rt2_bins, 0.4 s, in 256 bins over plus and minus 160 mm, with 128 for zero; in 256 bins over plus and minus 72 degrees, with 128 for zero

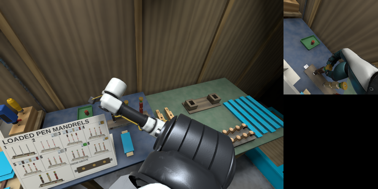R 430 -371 1007, 0 -1 -100, 92 -39 0, 16, tips 16 31 125, 24 61 126, 6 62 125, -9 40 58, -21 40 53. Base. Head -58 45. Camera 34 -72 1552, 38 -60 -71, -85 -53 0

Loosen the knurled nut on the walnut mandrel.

0 127 128 128 128 128 194 251 128 128 128 128 128 128 128 128 128 127 129 127 128 128 127 128 128 128 128 128
